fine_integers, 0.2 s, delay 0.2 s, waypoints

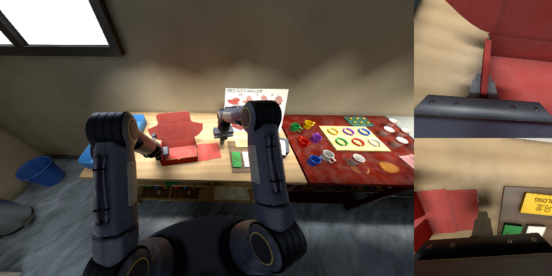R 585 -189 64, 0 0 -100, 1 -100 0, 0. L 582 187 21, 47 0 -88, 2 -100 0, 9. Base. Head -9 49. Camera 50 -13 742, 65 -10 -75, -15 -99 0
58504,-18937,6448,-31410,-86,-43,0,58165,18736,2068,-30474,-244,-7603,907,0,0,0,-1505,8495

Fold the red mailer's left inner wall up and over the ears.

58504,-18937,5448,-31844,-90,-68,0,58181,18968,906,-30310,-185,-8129,0,1,-20,1,-1503,8496
